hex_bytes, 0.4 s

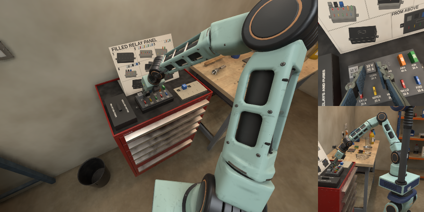R -67 529 570, -25 86 45, 88 0 48, 32. Camera 608, 0 76 65, 100 0 0

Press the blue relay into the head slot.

86F82F721800800800C54
